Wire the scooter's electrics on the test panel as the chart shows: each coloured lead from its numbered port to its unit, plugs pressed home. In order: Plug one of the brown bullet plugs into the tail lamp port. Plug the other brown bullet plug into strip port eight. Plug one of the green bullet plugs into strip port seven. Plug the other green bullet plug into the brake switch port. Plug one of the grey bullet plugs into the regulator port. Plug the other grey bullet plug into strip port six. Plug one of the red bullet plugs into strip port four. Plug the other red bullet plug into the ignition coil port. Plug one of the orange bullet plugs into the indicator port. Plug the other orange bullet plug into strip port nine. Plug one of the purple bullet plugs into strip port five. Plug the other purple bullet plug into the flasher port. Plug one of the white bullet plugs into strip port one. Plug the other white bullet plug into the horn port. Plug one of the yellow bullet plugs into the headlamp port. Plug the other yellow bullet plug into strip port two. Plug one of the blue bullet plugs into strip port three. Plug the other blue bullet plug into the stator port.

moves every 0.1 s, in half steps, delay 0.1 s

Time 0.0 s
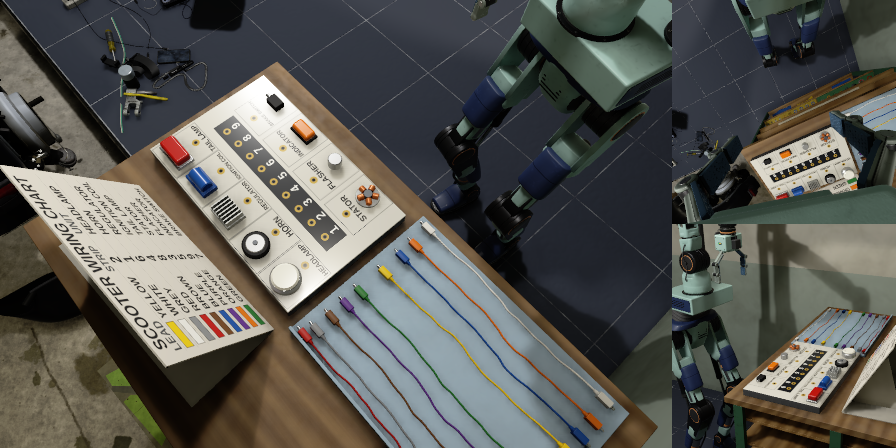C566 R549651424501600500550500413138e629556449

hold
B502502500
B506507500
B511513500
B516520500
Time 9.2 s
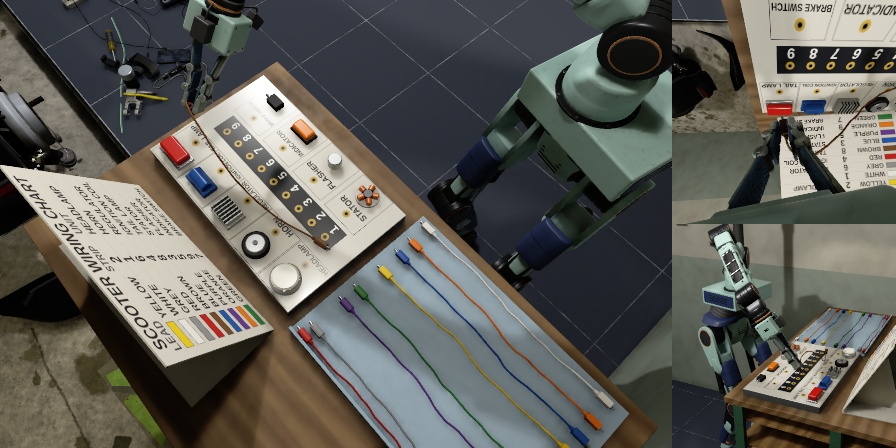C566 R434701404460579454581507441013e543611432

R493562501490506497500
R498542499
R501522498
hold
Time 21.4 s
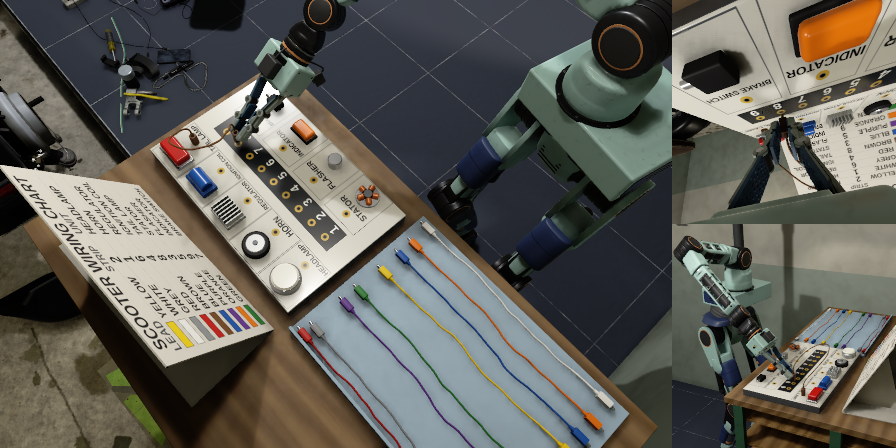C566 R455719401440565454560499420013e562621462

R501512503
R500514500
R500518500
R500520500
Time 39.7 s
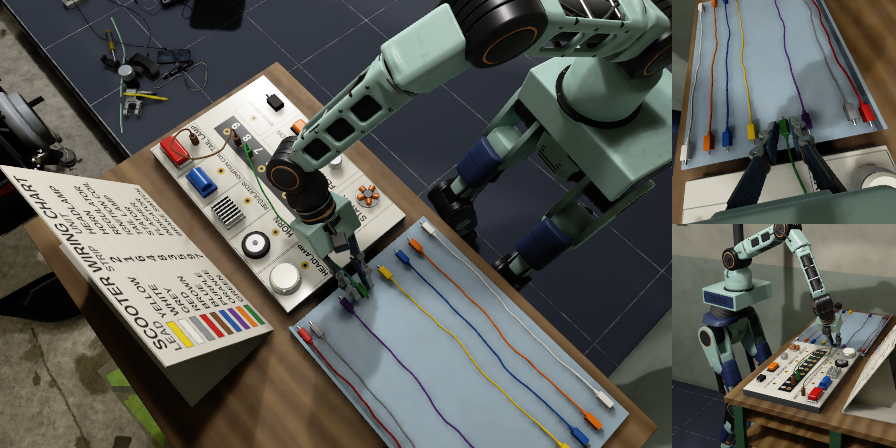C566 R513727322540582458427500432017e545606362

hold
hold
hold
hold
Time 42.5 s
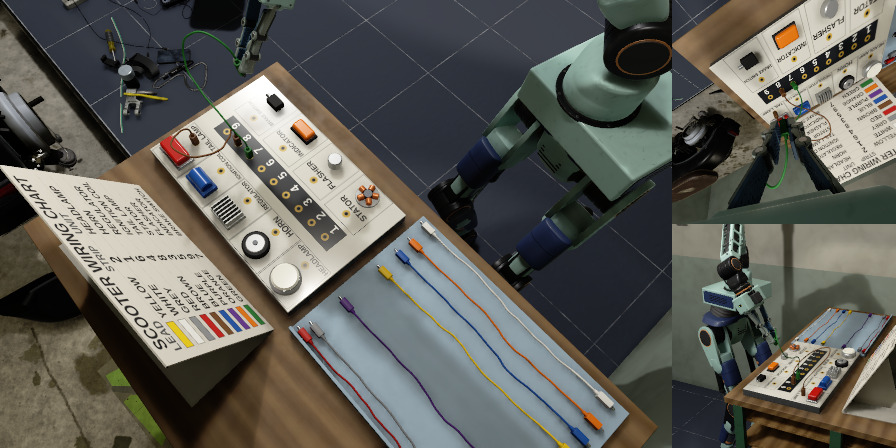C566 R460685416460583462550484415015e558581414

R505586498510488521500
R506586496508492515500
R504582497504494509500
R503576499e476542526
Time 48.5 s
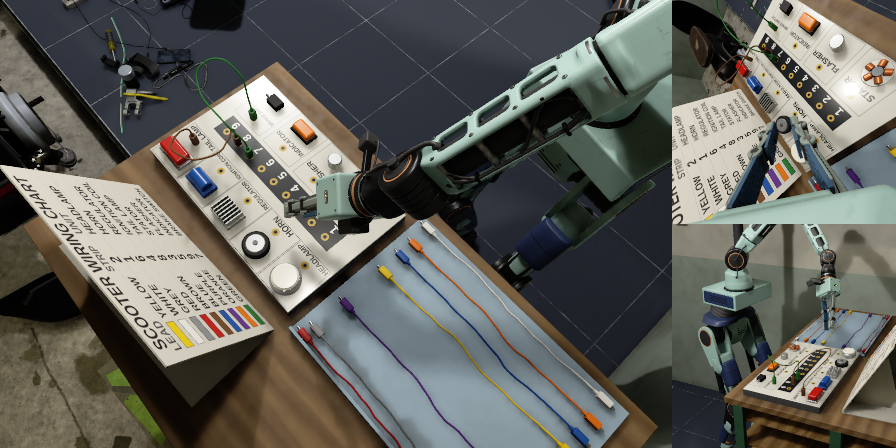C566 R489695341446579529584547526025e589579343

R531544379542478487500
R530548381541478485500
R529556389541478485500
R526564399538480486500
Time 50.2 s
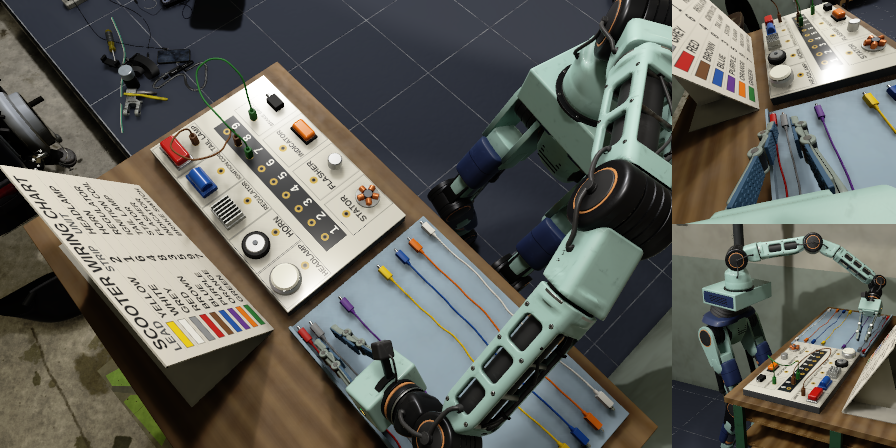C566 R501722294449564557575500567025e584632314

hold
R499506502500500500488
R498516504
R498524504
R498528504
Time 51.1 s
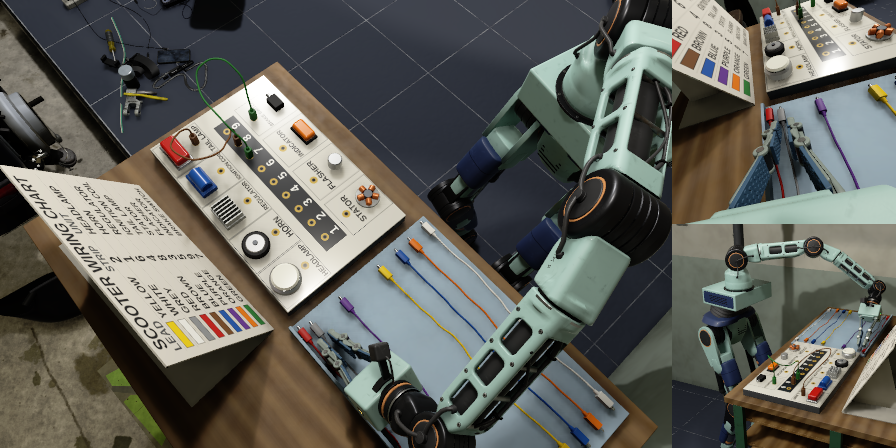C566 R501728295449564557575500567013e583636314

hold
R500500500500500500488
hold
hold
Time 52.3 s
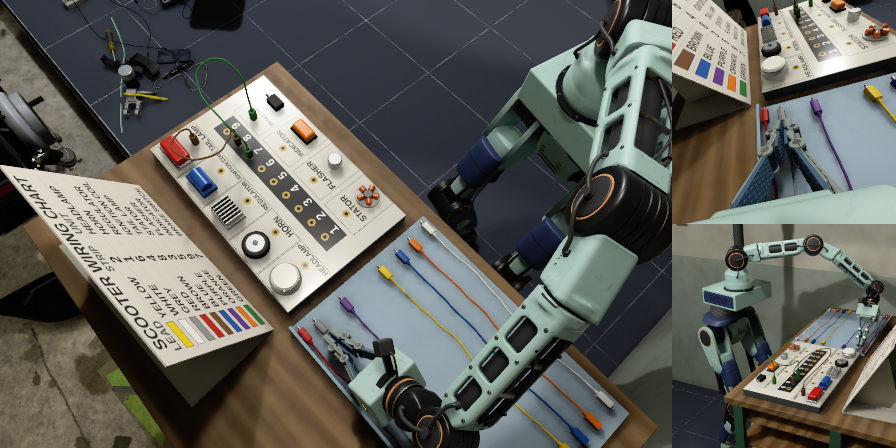C566 R502728297449564557575500567002e584634314

R500500500500500500510
hold
hold
R500498500
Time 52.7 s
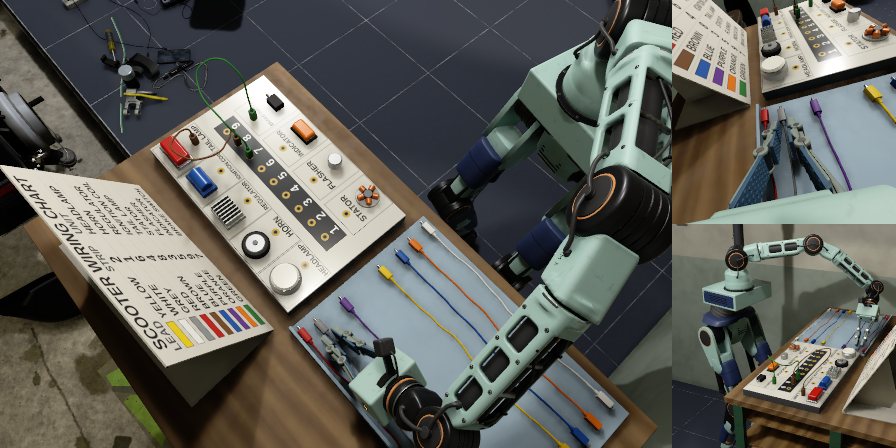C566 R502728297449564557575500567013e584634314

R500488500
R503474499500500500512
R503468499
R504470497
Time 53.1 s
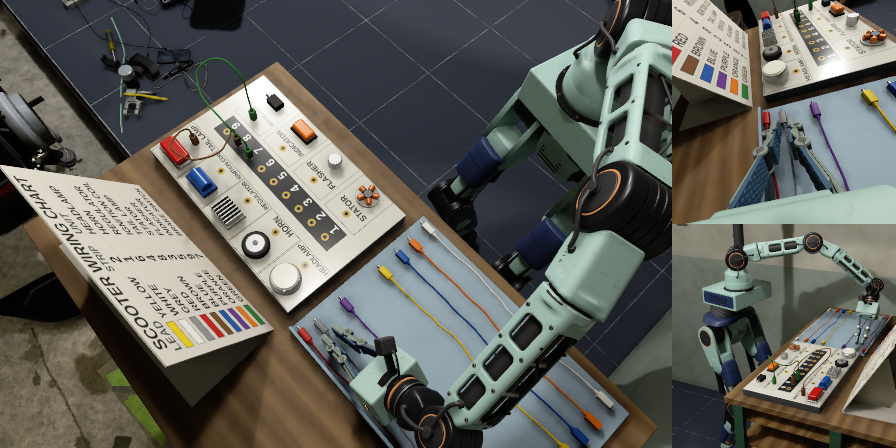C566 R503725297449564557574500567017e585632314

R503484499
hold
hold
R500500500
hold
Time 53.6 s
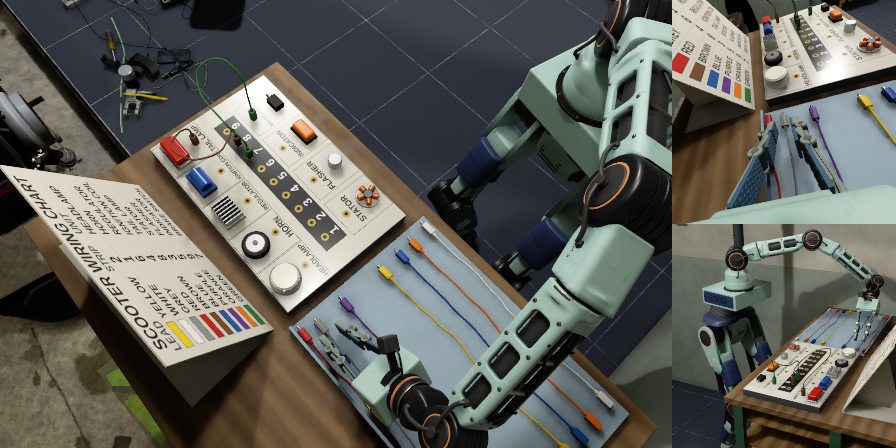C566 R503722297449564557575500567025e585628314

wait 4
R502502501
hold
R500500500
hold
R499500502500500500497
R495504506500498500500
R487510512
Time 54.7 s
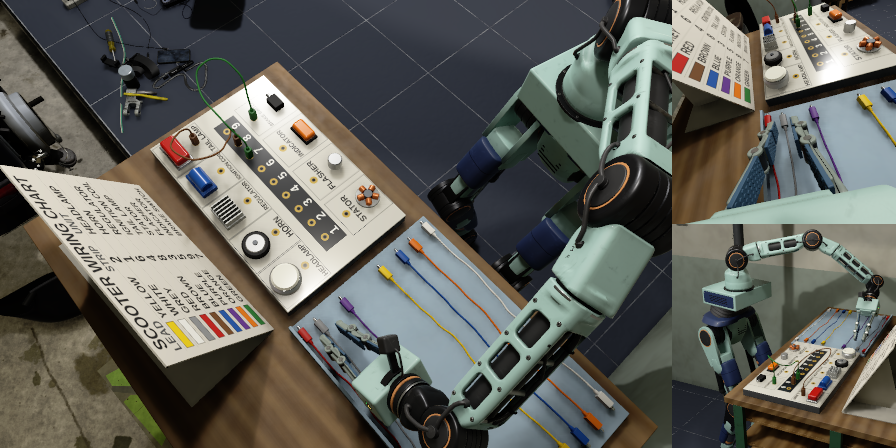C566 R503722297449564557575500567024e585628314

R480516517500496500500
R477522520498496499500
R483522516
R491520509
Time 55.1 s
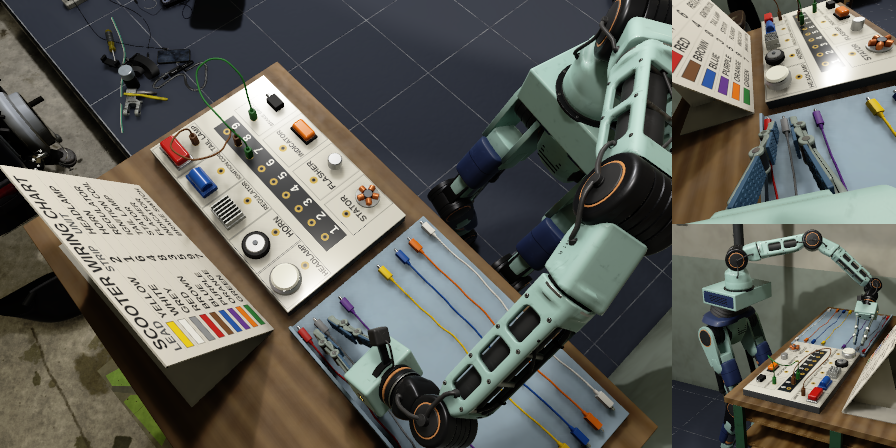C566 R499726301448565555573500568022e583629315

R496518503
R497512501
R499506502
hold
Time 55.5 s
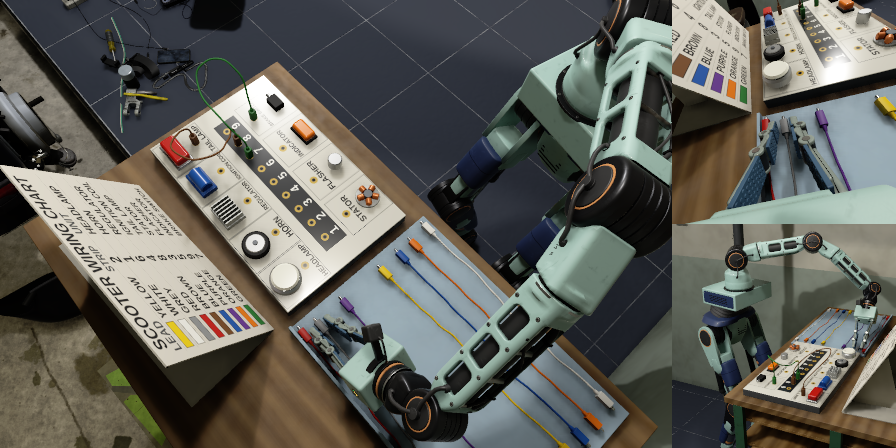C566 R498729301448565555573500569022e583631315

R500502500500500500479
hold
hold
hold
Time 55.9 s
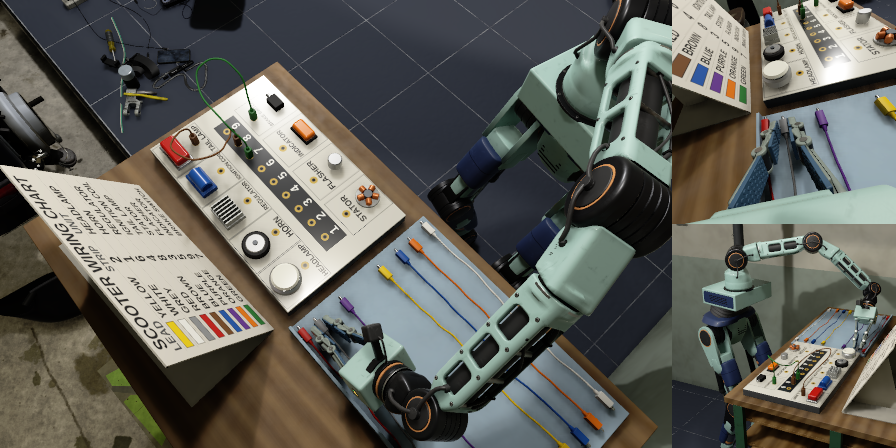C566 R498729302448565555573500568014e583631315

hold
hold
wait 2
R499484502496500500500
R497464505490502502500
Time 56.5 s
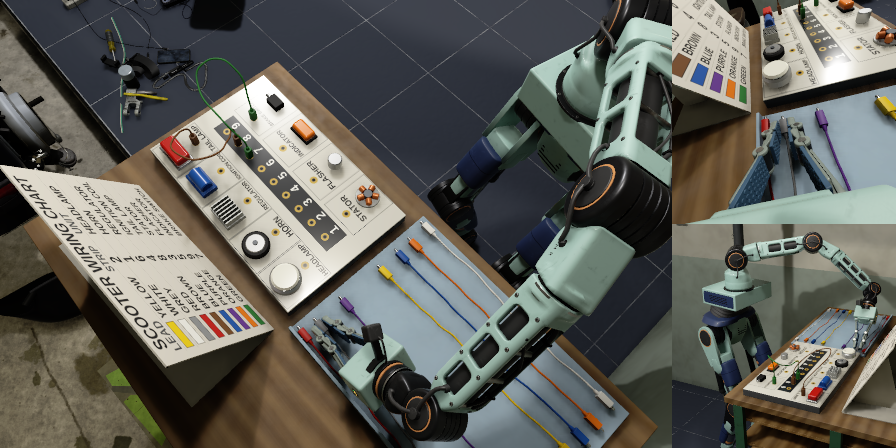C566 R498729302448565555573500569013e583631315

R491436518478508504500e513416518
R483416530465514507500
R475408546456518507500
R467404562450520506500
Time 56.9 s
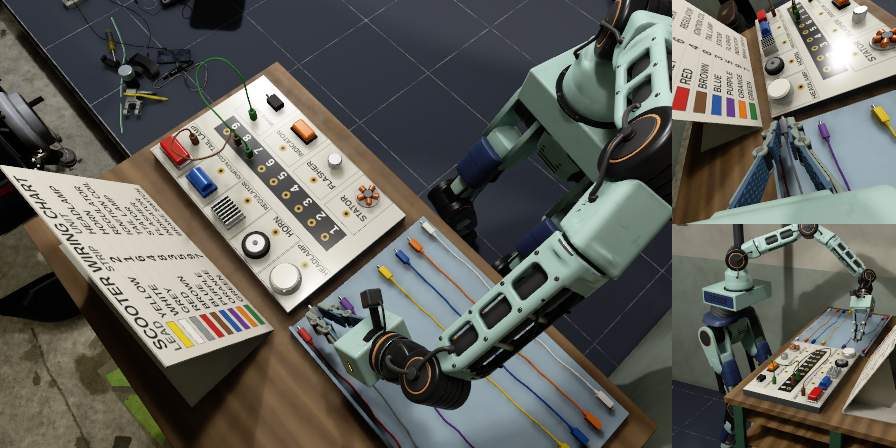C566 R494711308448575542578521559013e586606323

R464410567449522504500
R463408569447524503500
R461406570447526503500
R462410571449526499500
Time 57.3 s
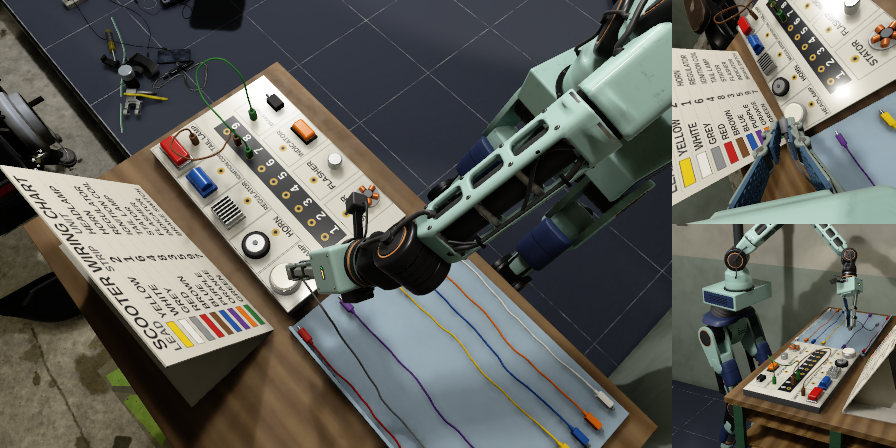C566 R488694321451584521584540536013e584586339

R457422577450526497500
R453442581449526495500
R452470583453524492500e467472602
R451492581455522491500e459490591
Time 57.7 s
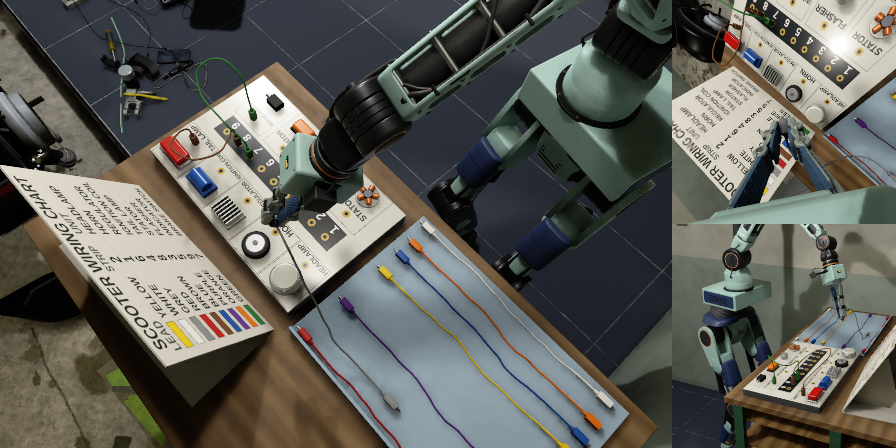C566 R477678340456589494590544497013e579570369

R453518577455522491500
R456540574456522489500
R461560570457522488500
R464576567454524484500
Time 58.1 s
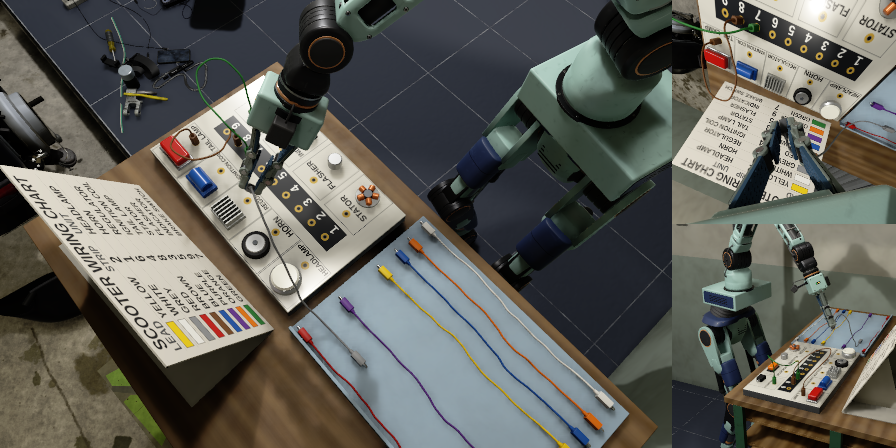C566 R468684354459588475590534472013e570571384

R468584560453522483500
R472590555453522483500
R479586543461518485500
R490580524472512488500
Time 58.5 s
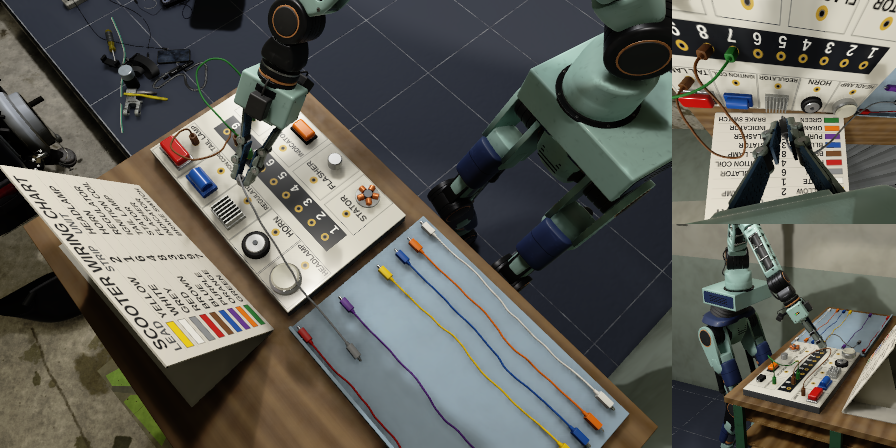C566 R461704367464580451585506448013e551589414

R497570510484508492500
R500550500
R500528500
hold
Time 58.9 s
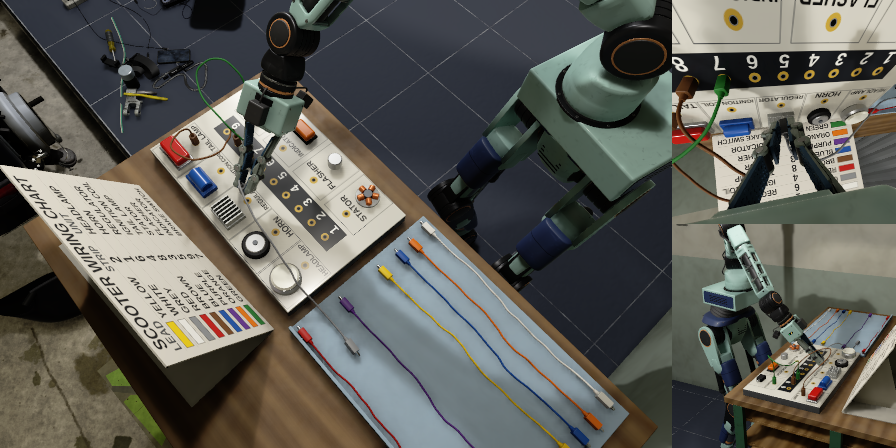C566 R461715369465577447583499445013e546599421

R502502501
hold
hold
R501514498498500499500
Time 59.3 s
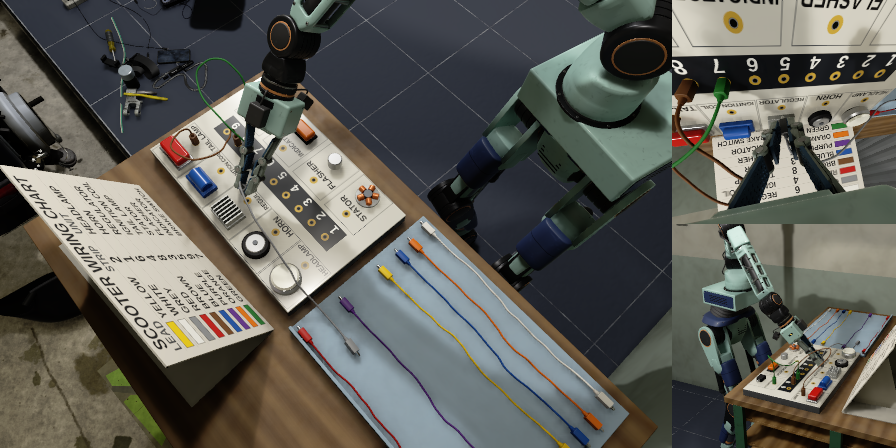C566 R461715369465577447583499445013e546599421

R503526499497500501500
R503524499497500501500
R502516501
R501510498
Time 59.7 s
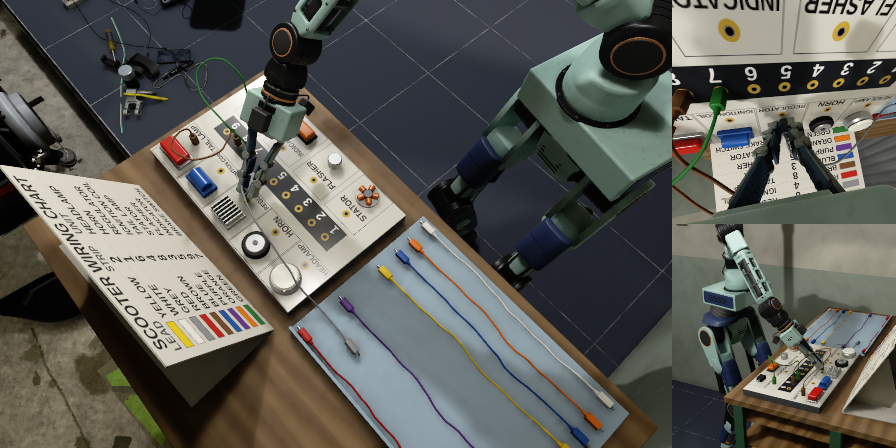C566 R461720369465576446583499445013e544603424

R500512500
R500514500
R500518500
R500520500
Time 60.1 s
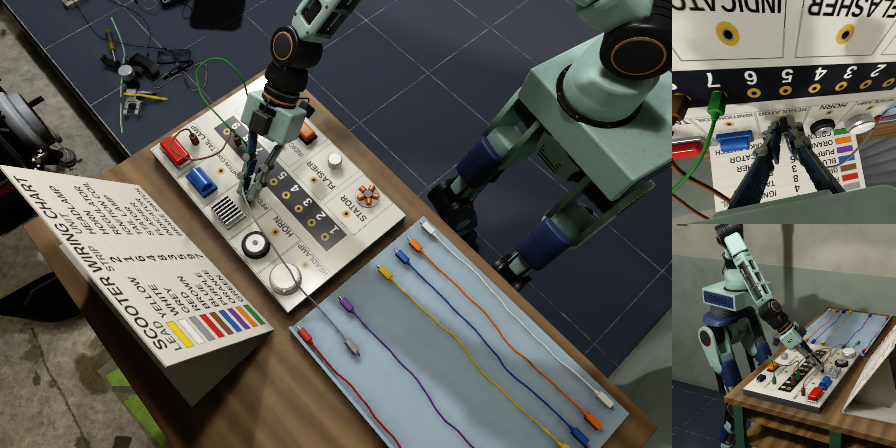C566 R461721369465576445583499445013e544604424

R500522500
hold
hold
R500510500
R500504500
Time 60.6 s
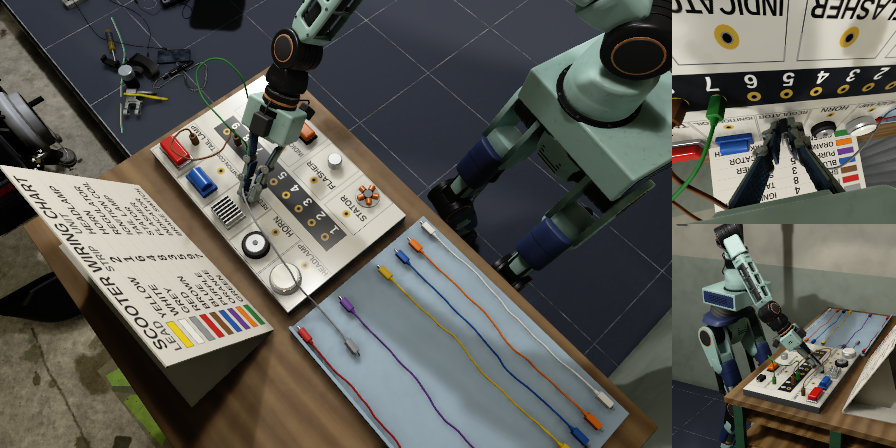C566 R461722369465576445583499445013e543606425

R500502500
R500498500
hold
hold
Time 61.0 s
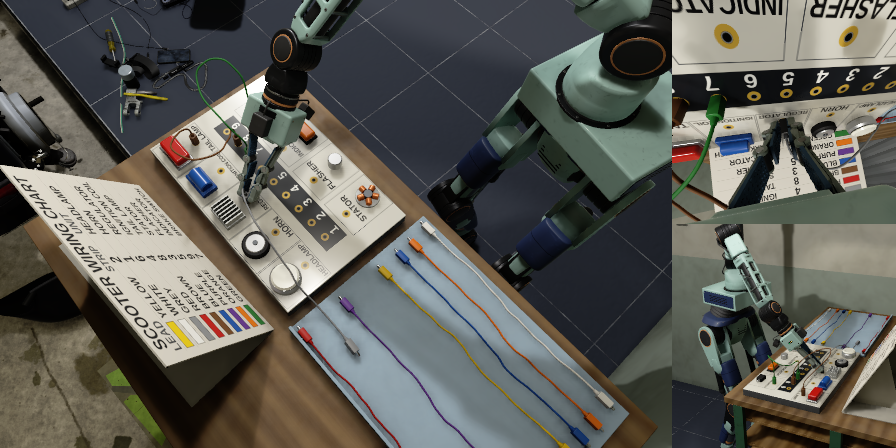C566 R461722368465576446583499445013e543605424

R500498500500500500514
R502498501500500500507
hold
R500500500
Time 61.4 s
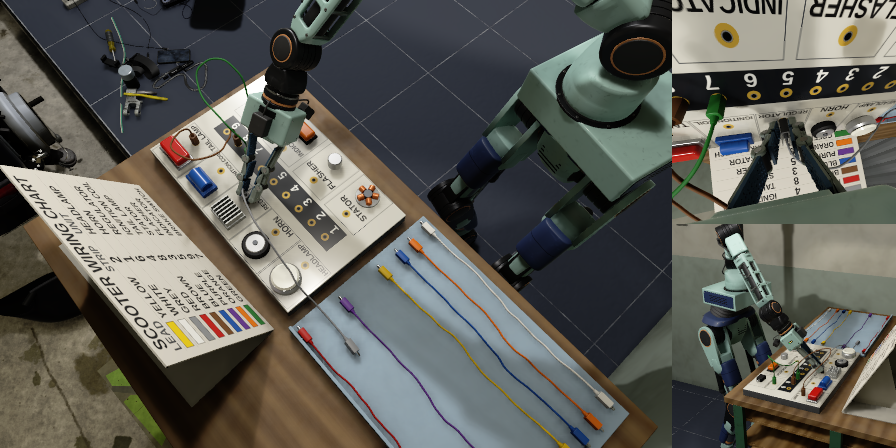C566 R461722369465577446583499445020e543604424

R503492504
R509478513
R519454516500500500504
R530428508e538436490
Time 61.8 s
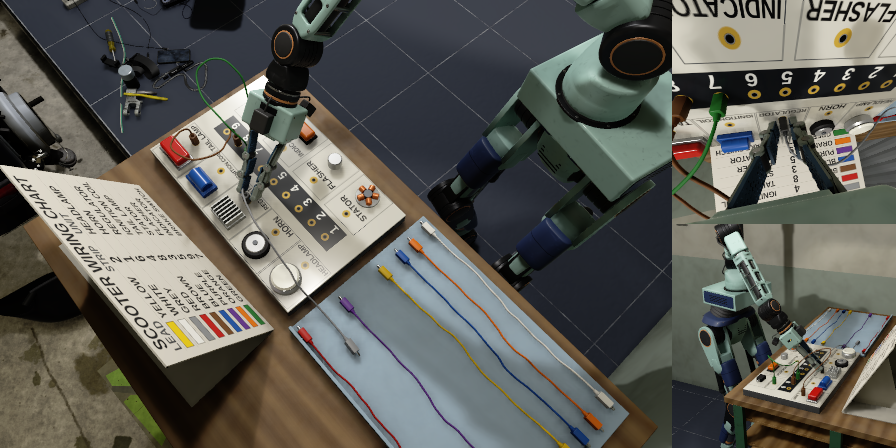C566 R462719370465577446583499445020e547600425

R533412492498502495500e545424469
R532406476494508486500
R527406464491514473500
R520410465488522461500
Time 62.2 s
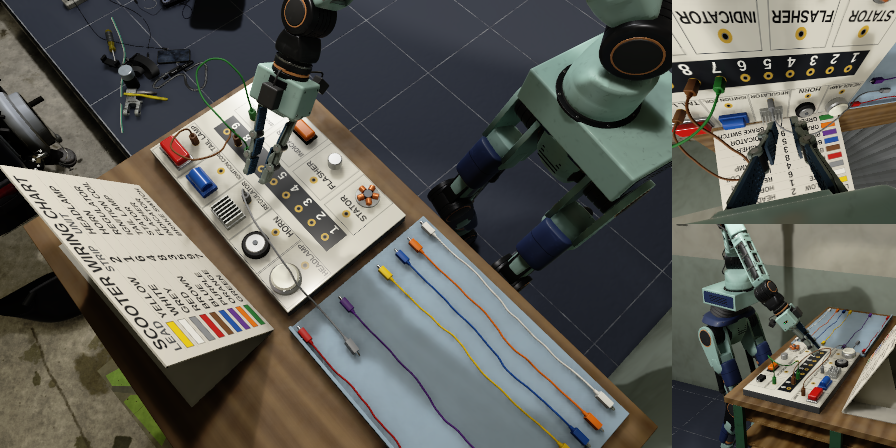C566 R470699368468577445580491441024e556584416

R513412470487526455500
R510416476487528453500
R513440469490528453500
R520472456493530452500
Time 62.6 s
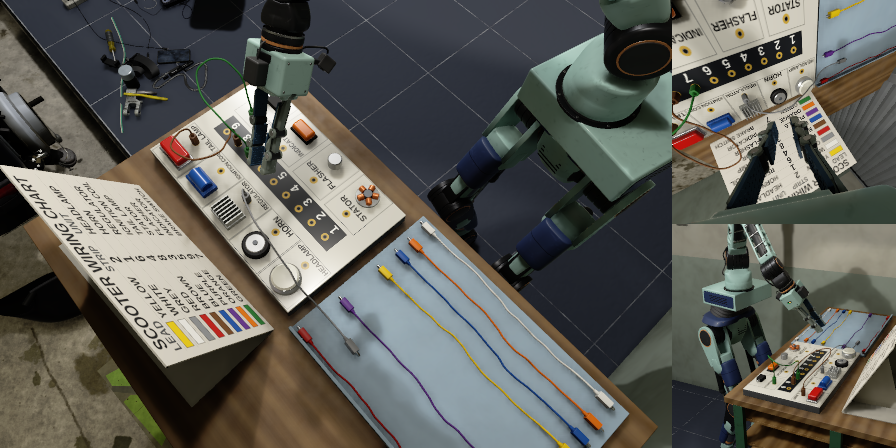C566 R472681362482580443559462429024e559578405

R527506442493530452500
R533528434493530452500
R538542428496530449500
R538544428498530450500
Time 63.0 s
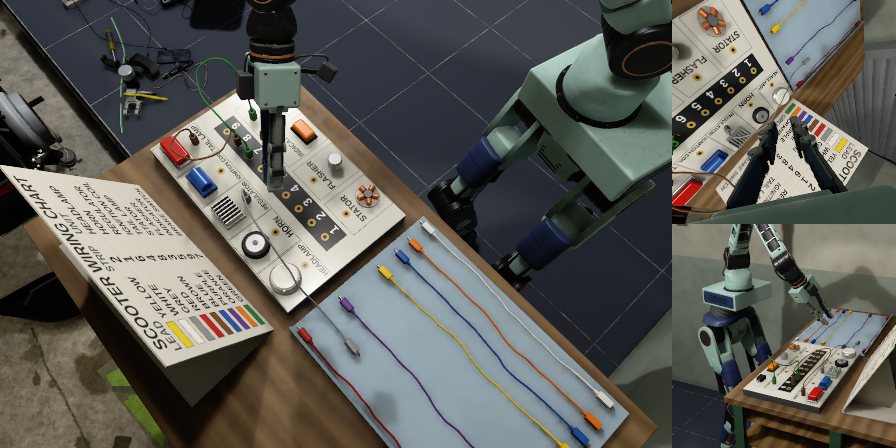C566 R479683349499581442524443421024e554583397

R539546426500532451500
R538544428502532452500
R539544426504530451500
R536544428506530452500
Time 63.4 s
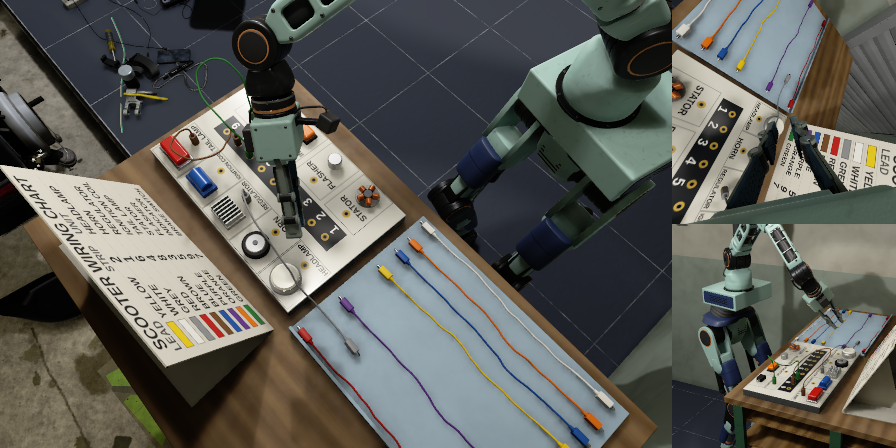C566 R488693333516579441483443420024e548590388

R538546428507528450500
R538544428507528450500
R537548431511528452500
R535556435513528451500
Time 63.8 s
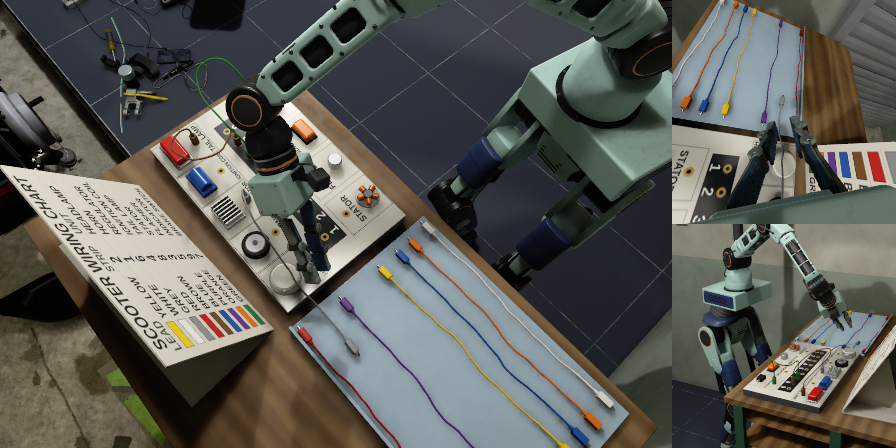C566 R495701319531574440451458423024e543599380

R529562443514526453500
R526570448513524455500
R520562461511518465500
R515546474507512477500
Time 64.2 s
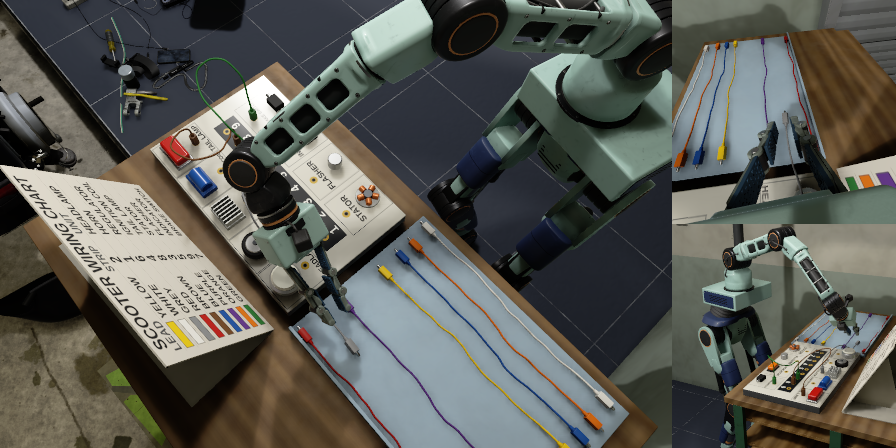C566 R502717305547566441426493433024e536620370

R508526484503508490500
hold
R500502500
R499500502500500500500
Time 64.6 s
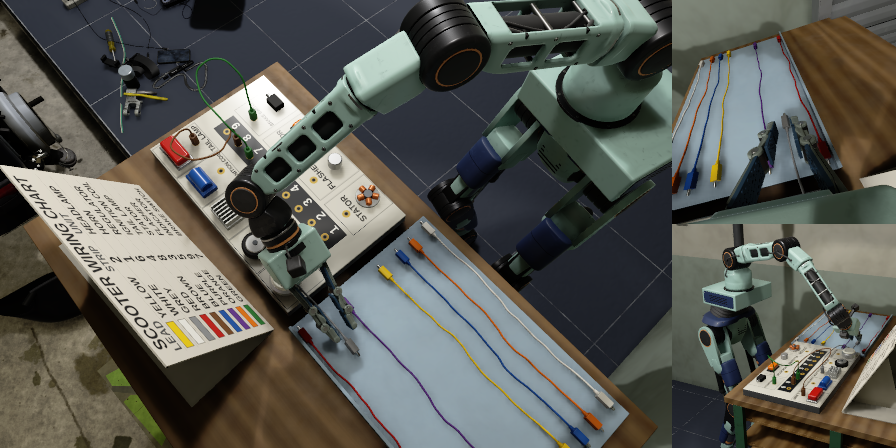C566 R504721302549564440423500437024e535623369

R500500500
hold
R502502496
R507508490
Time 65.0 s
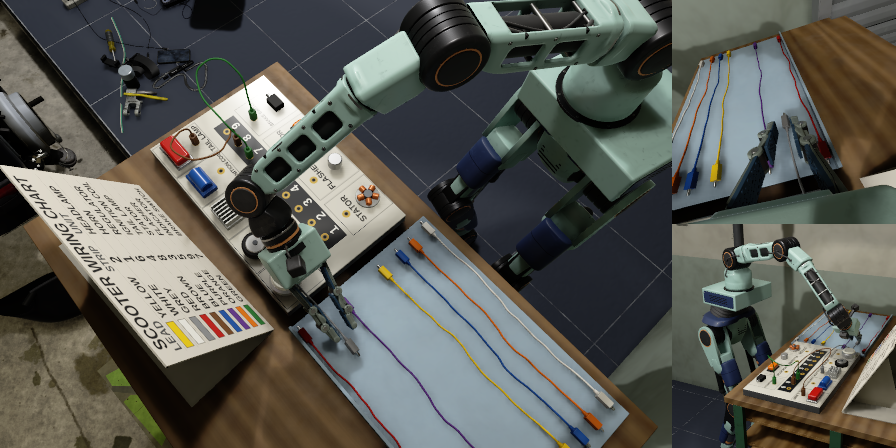C566 R504722302549564440423500437024e535623369

R513514484500502500500
R517520479
R516522481
R511524487
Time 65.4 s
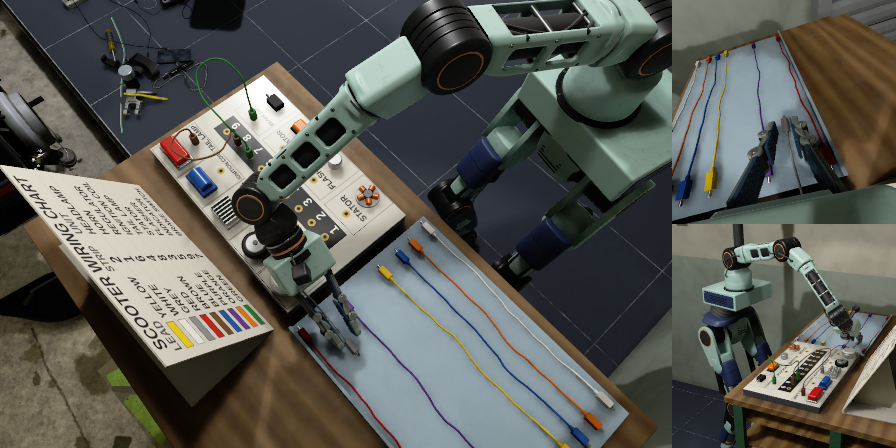C566 R507725299548564440422500437024e536625366

R504520493
R502516496
R501510498
hold
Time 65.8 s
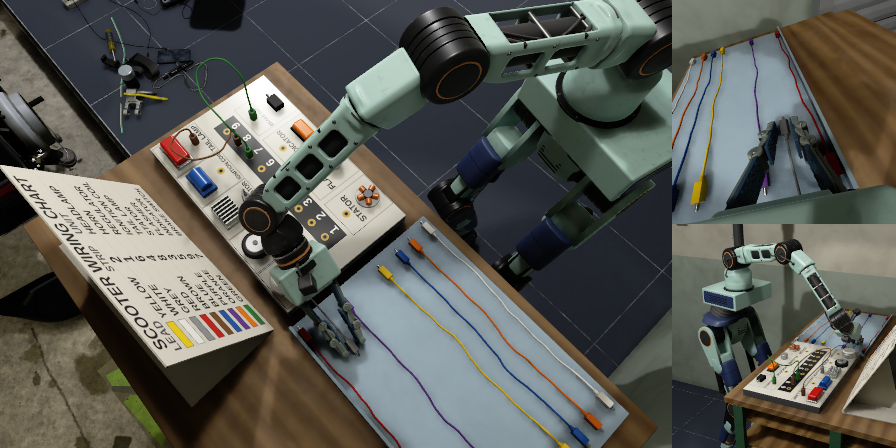C566 R508729297548564440422500437024e535627366

hold
R500504500500502500476
hold
hold
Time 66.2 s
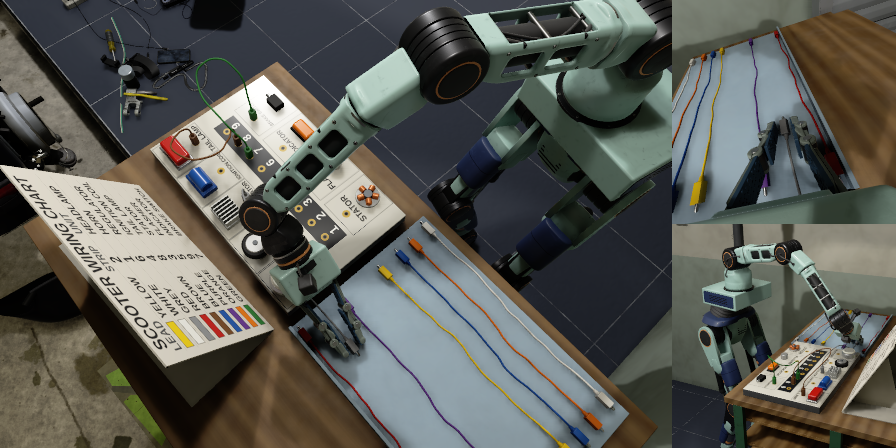C566 R508729297548563440422500438024e535627366

hold
hold
hold
R500504500
hold
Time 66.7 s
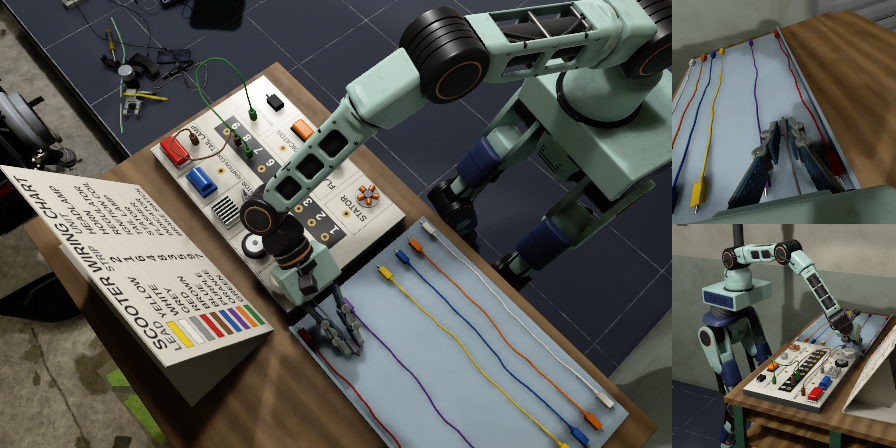C566 R508729297548563440422500438015e535627366

hold
hold
R499486502500498504500
R497464505499496511500
R490430520498492521500
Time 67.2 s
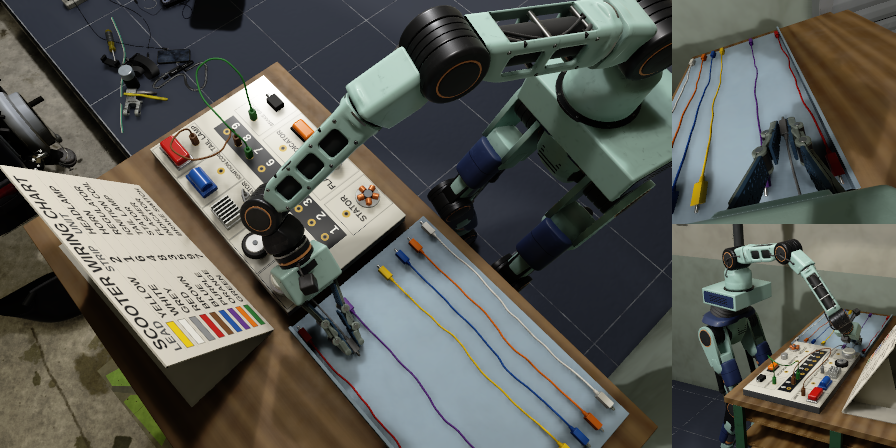C566 R508727297547564440422498437015e536622367

R481404538495486533500
R472392555494482544500
R466392568495478547500
R464394572496478547500e556402535
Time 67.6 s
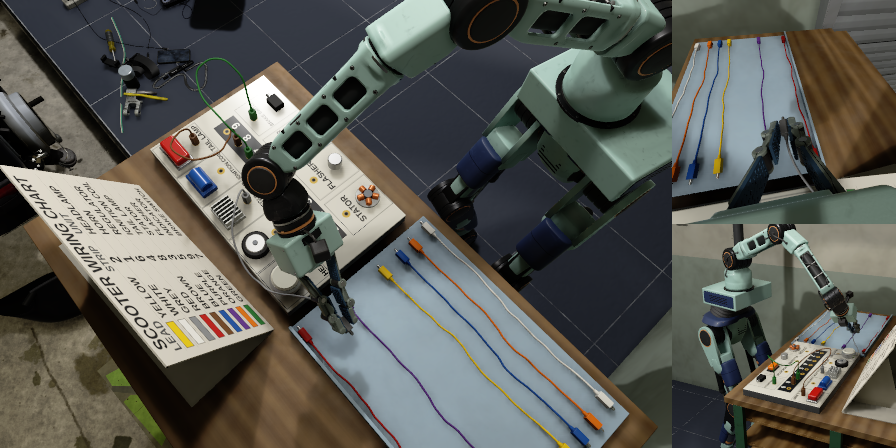C566 R503706307534573441433475430015e546597374

R462396572498476548500
R463408573501476547500
R459422582504474547500
R454450596504474547500
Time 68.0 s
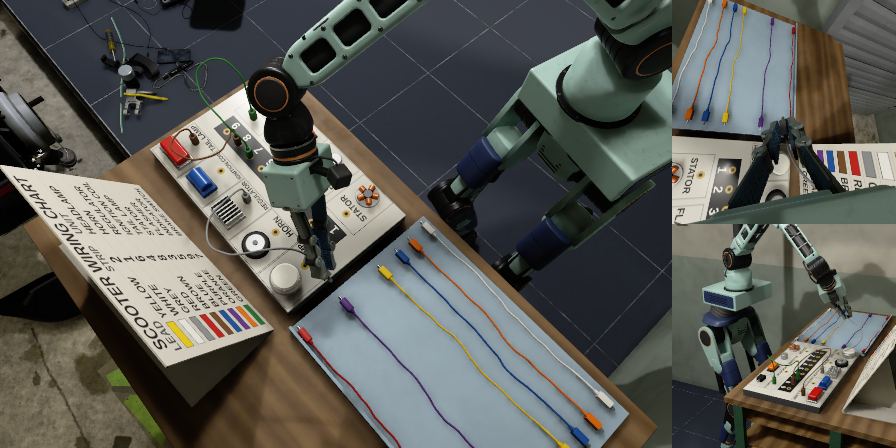C566 R495684323515582444460454421014e558580382

R447474610504472549500
R444490622507472553500
R446498623510472552500
R444500626514470552500
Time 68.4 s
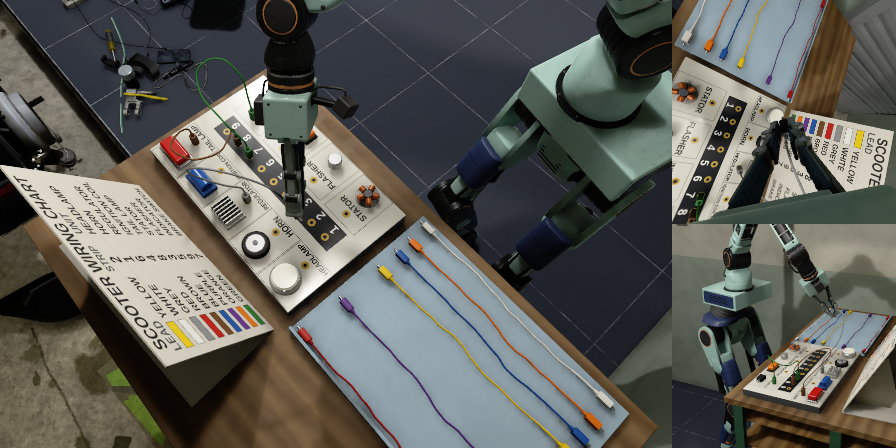C566 R483679347494586449497448414014e564574393

R445502624517470551500
R444502622517472551500
R450506614518474549500
R460520594520474546500
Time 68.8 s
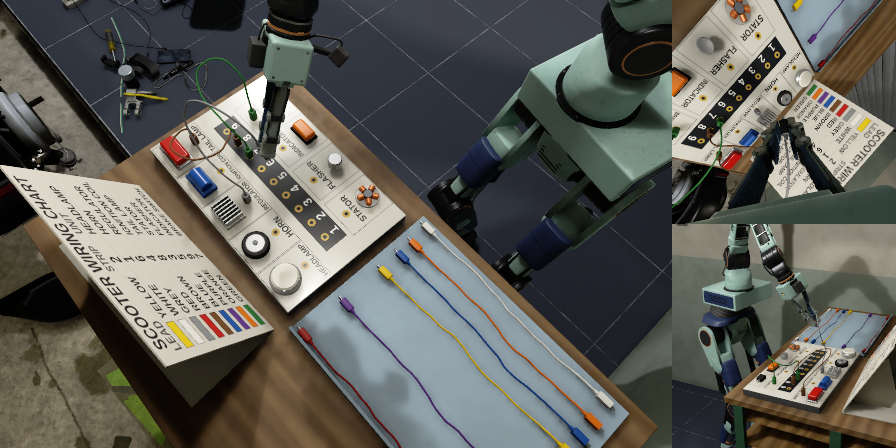C566 R471680374471584455533464413014e566573405

R475540564519478538500
R488564532519482534500
R500578509516484530500
R505586498514488525500
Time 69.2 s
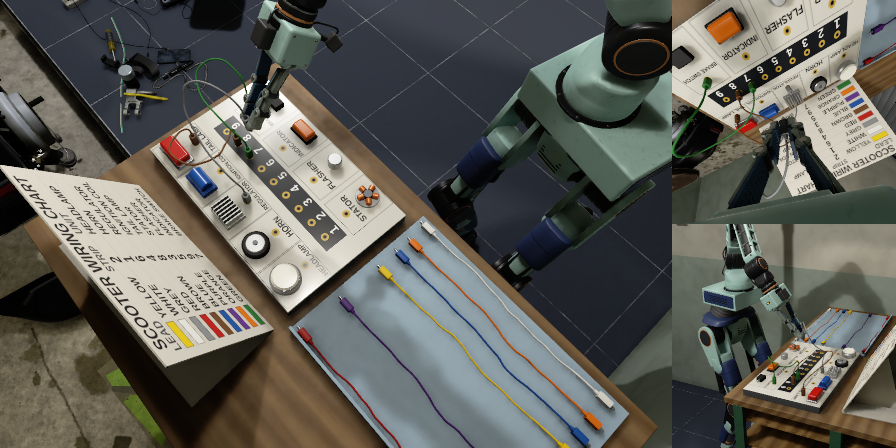C566 R466690386455580460554488417014e564577417

R507588499511490519500
R505584498506494510500
R501576498502498505500
R501560498
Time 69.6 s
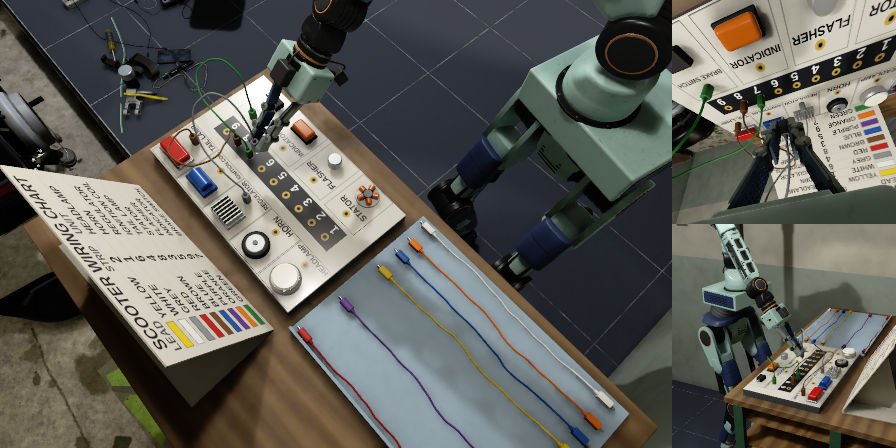C566 R468709386448577462559501420014e558592437

R500536500
R500516500
R501506498
hold
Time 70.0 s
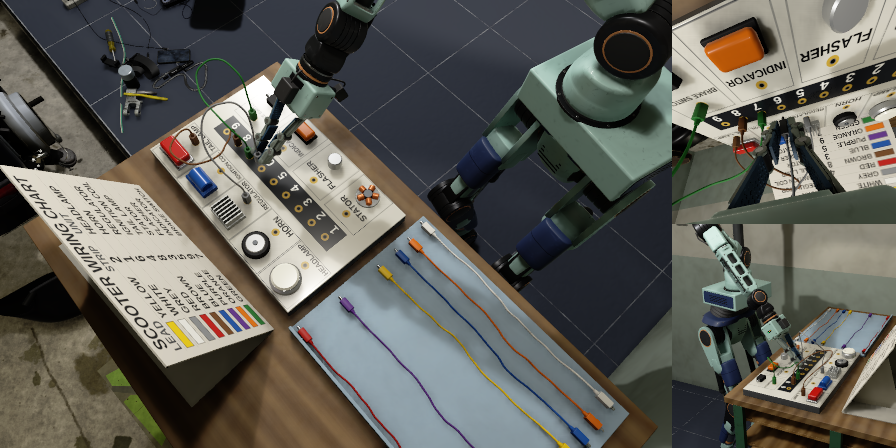C566 R468716386448576462560501420014e557599443

hold
hold
hold
hold
